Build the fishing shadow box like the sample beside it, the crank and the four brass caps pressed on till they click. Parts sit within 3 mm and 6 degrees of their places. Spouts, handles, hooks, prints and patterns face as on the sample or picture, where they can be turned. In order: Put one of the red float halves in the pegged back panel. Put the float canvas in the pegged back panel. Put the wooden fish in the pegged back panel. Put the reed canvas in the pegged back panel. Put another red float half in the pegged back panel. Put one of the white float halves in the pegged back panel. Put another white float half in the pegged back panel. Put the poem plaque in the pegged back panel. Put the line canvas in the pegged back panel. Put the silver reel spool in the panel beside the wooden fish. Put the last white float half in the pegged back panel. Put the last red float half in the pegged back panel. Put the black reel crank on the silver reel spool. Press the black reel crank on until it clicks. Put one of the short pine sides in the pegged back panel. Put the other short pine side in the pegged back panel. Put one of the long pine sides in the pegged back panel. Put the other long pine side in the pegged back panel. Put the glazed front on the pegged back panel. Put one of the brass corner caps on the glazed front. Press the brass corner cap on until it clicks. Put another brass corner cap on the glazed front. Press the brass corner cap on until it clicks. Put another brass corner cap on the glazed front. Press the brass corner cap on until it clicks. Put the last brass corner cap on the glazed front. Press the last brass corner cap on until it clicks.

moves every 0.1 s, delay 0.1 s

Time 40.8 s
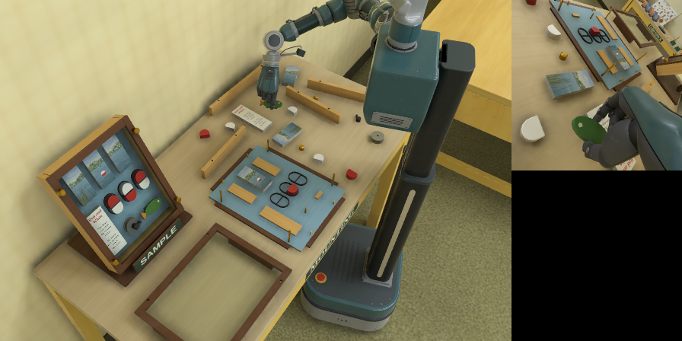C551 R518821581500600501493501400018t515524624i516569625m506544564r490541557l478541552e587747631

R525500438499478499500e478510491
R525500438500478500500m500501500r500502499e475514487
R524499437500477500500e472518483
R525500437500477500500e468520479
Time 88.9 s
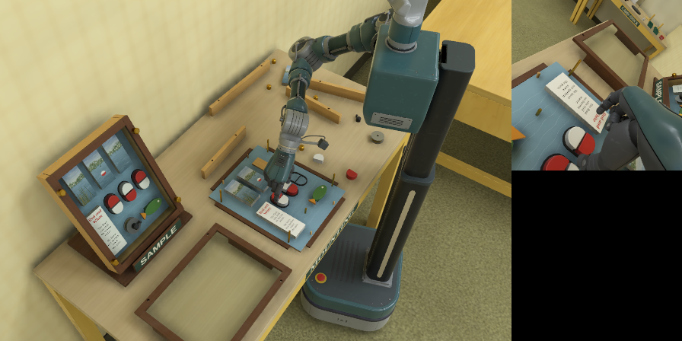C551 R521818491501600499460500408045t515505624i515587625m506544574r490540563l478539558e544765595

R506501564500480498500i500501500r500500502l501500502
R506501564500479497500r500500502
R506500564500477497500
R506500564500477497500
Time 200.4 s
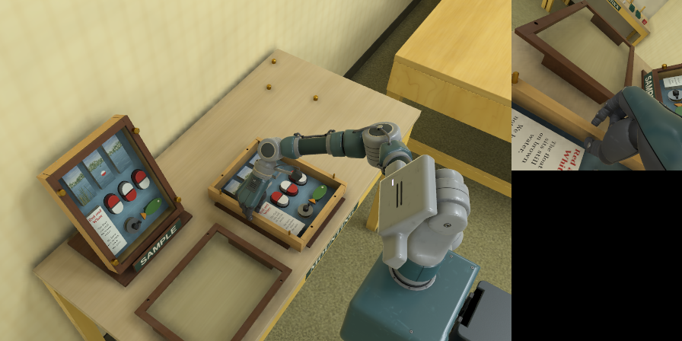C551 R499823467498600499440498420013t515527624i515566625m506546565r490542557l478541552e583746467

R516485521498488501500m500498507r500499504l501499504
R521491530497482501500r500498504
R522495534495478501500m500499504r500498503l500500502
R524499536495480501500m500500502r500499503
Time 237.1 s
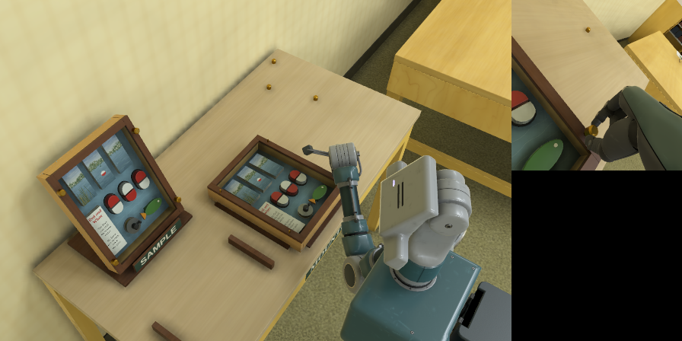C551 R564815502501600502527498596005t515533624i515561626m507545562r489543556l478542551e572800402

R500505499e512502502
R500505499e513502502
R501503499e512502503
Re508501502
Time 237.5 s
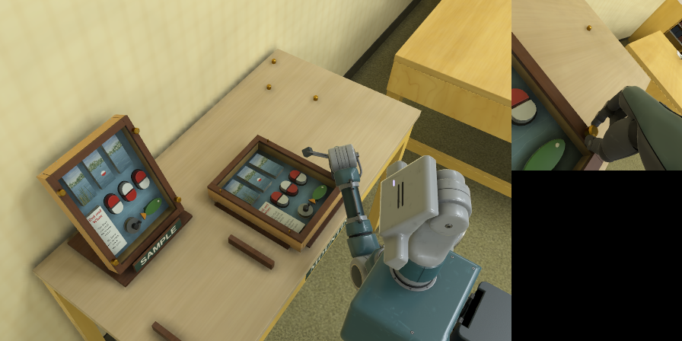C551 R563817502501600502527498596005t515533624i515560626m507545562r489543556l478542551e577801403

hold
hold
R500500499t501506498i501494498e504501502
R500499498t501500500i500499500e508501503
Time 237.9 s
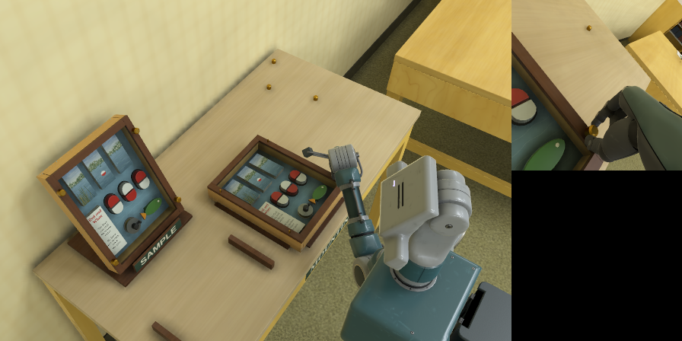C551 R563817502500600502526498596005t515532624i515561626m507545562r489543556l478542551e578801403

Rt500499500i500501500
Rt500499500i500502500
Rt500498500i500502500
Rt500497500i500503500
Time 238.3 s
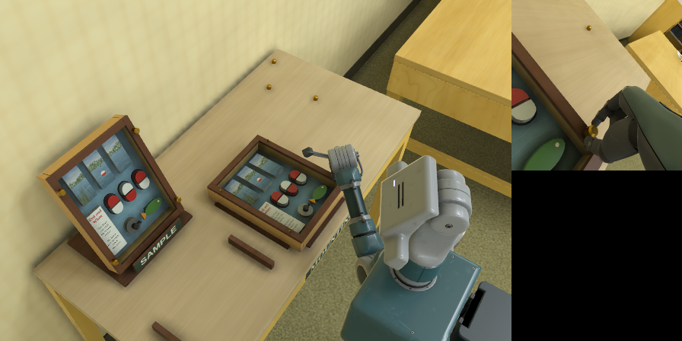C551 R563817502500600502527498596009t515530625i515563626m507545562r489543556l478542551e580801403

Rt500495500i500505500m500499504r500499502l501499503
R501498499r500498506l500499503
R501493499m500499508l501498506e504499504
R500488498m500499507l500499503e508499507
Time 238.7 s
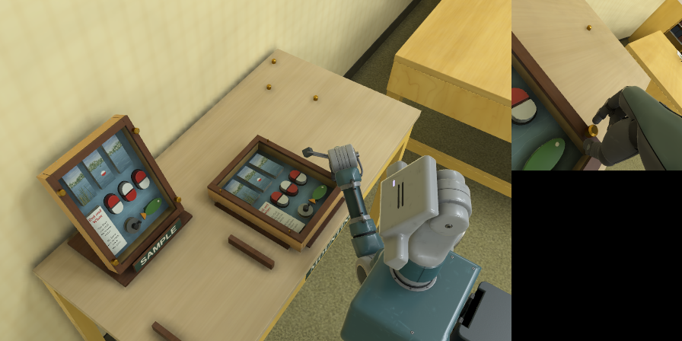C551 R564816502500600502527498596015t515526624i515568626m507543568r490541561l478540555e580801404

R499487492m500500505r500500502l500500503e514500506
R498489487499500501500r500500502l500500502e517501503
R498494484m500500502e516501500
R498497486r500500502l501500501e513501499
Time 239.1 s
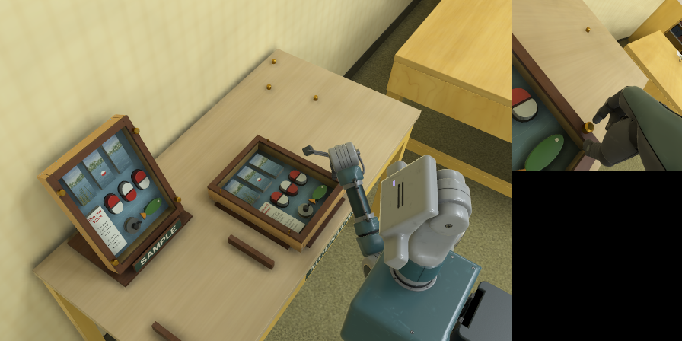C551 R563812498500600501526499596015t515525624i515568626m507543573r490540564l478540558e586801405

R499502491499500500500l501500501e512500500
R499504496r500500502e511499503
R500507499l500499501e512499503
R500509499e512500502
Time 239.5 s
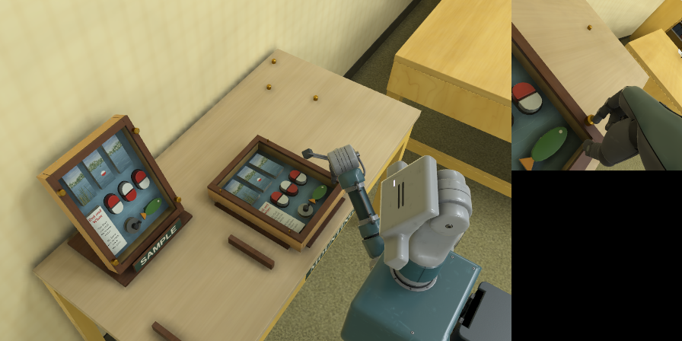C551 R562813496500600501526499596015t515525624i515567625m507543574r490540566l479539559e591801405

R500513497e513500500
R501516497e512500499
R501516497i499503501e508500498
Re504501497
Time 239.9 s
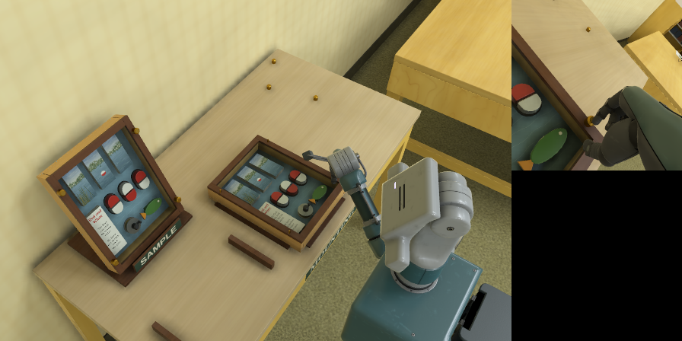C551 R563814497499600504526497596013t515525624i516565624m507543574r490540566l478539560e595801406

Ri499505501
Ri499505501m499501501
Ri499506502
R500508496e503499502
R500498496i498507502e506498508
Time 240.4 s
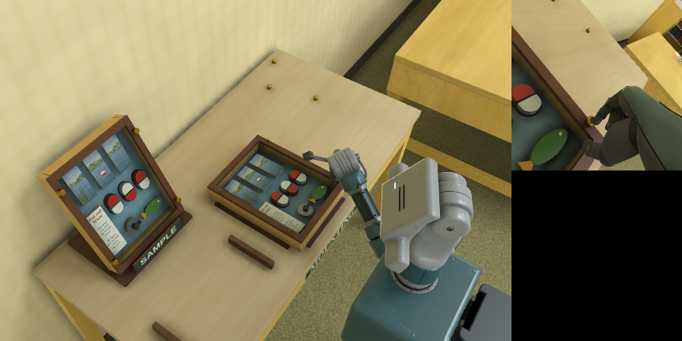C551 R562814496499600503526497596015t515525625i515567625m506544575r490540566l478539560e596801406

R500489498i498506502e503497511
R501481499e498497512
R500480498i500499500e496497510
R500488497i501496499e499498505
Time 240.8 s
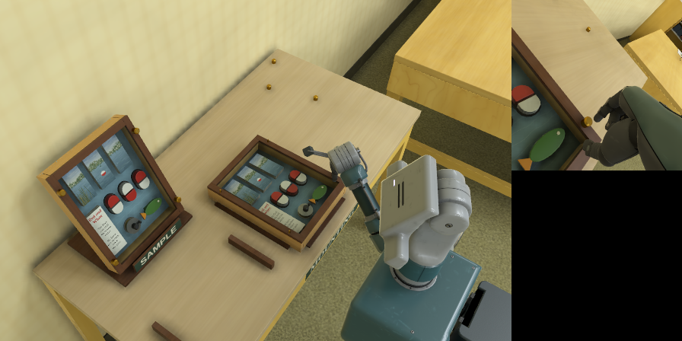C551 R563809496500600500526500596017t515525624i514572627m506544575r490540566l478539560e596800410

Ri501496499
hold
hold
hold
B501498501
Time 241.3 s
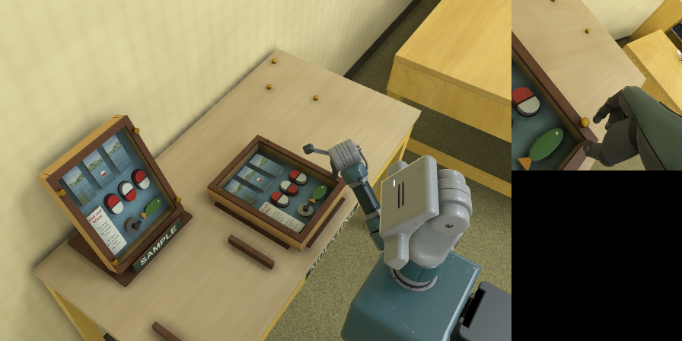C551 R563808496500600500526500596016t515525624i515569626m506544575r490540566l478539560e596800410

B502494502
B504489504
B505484505
B507479507
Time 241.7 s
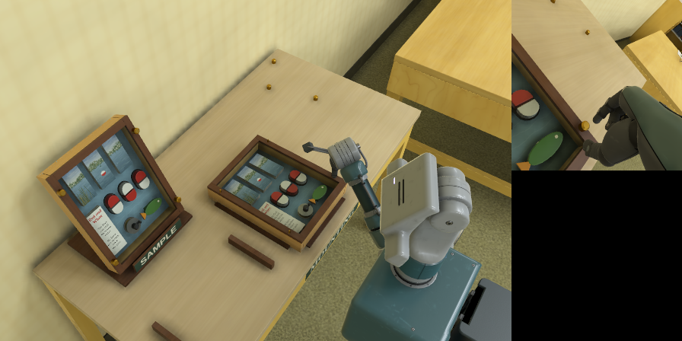C551 R562808499500600500525500597016t515525624i515569626m506544575r490540566l478539560e596800414

B509475508
B511471510
B512467511
B513463513
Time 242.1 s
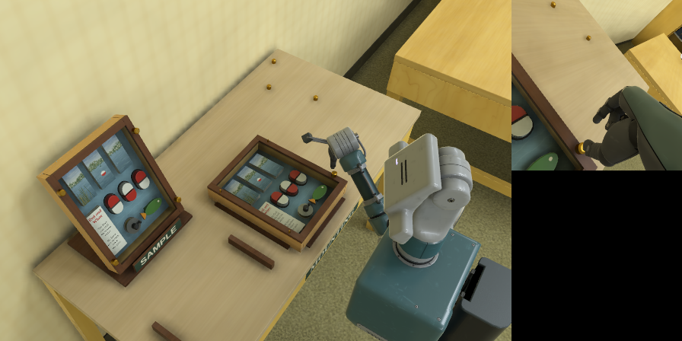C551 R561808510500600500523500597016t515525624i515569626m506544575r490540566l478539560e598800426

B514459514
B516456515
B517453516
B518451517
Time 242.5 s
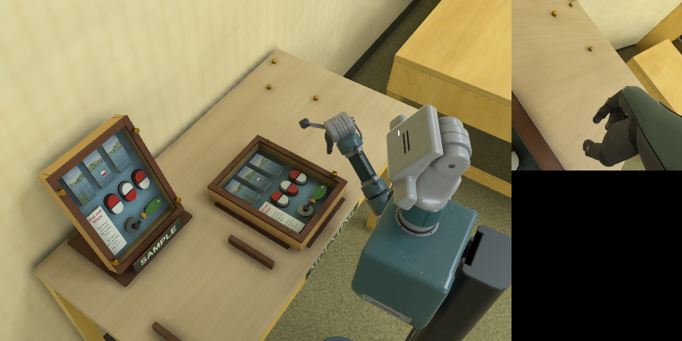C551 R560808527500600500519500598016t515525624i515569626m506544575r490540566l478539560e599800444

B519448518
B520446518
B520444519
B520443519
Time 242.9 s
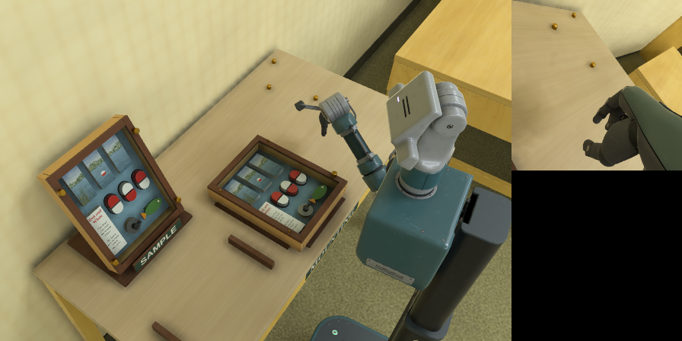C551 R556808548500600500514500599016t515525624i515569626m506544575r490540566l478539560e600800467

B521442520
B522442520
B522441520
B521441520
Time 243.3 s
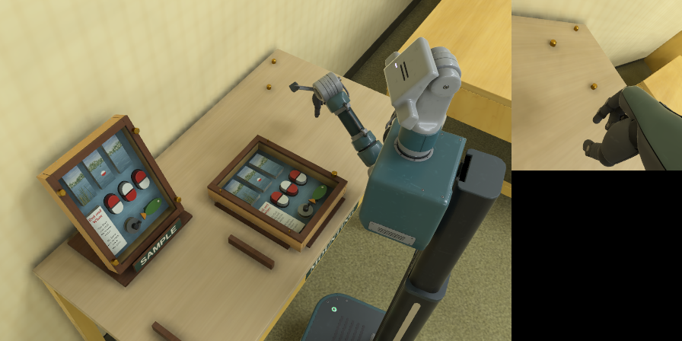C551 R551808570500600500508500600016t515525624i515569626m506544575r490540566l478539560e600800492

B521442520
B521443520
B520445519
B519446518
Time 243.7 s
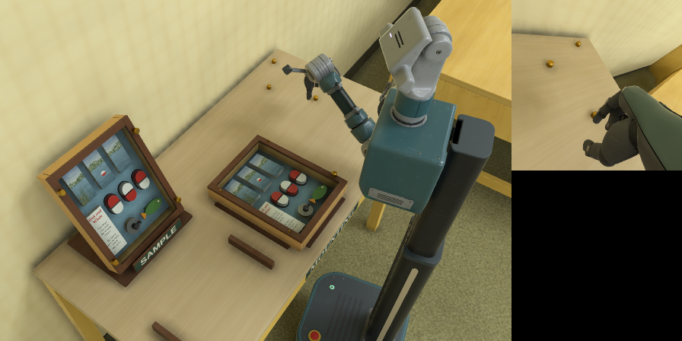C551 R545808592500600500503500600016t515525624i515569626m506544575r490540566l478539560e598800517

B519448518
B518450517
B517453516
B516456515
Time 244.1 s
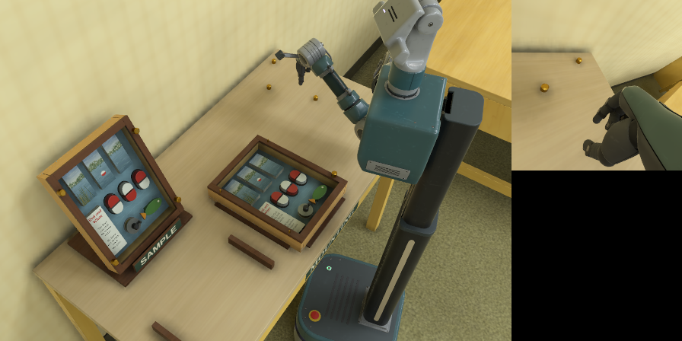C551 R539808611500600500498500600016t515525624i515569626m506544575r490540566l478539560e596800538

B515459514
B513463513
B512467511
B510471510
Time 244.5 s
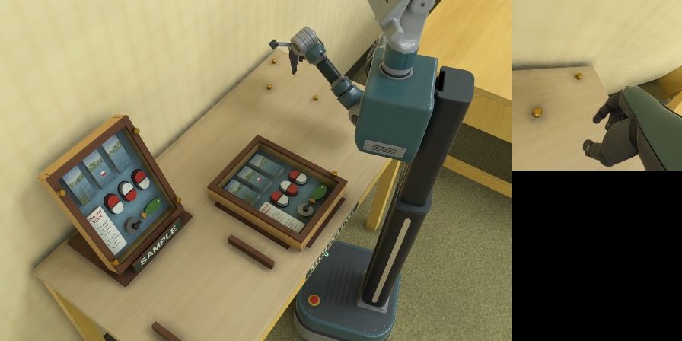C551 R534808625500600500494500600016t515525624i515569626m506544575r490540566l478539560e593800554

B509475508
B507479507
B506484506
B504489504
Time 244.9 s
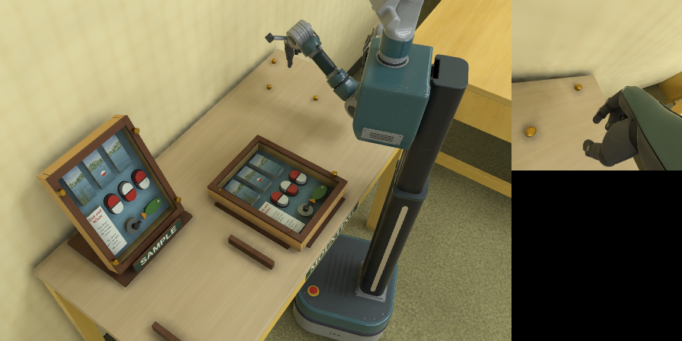C551 R531808633500600500492500600016t515525624i515569626m506544575r490540566l478539560e591800564

B502494502
hold
hold
hold
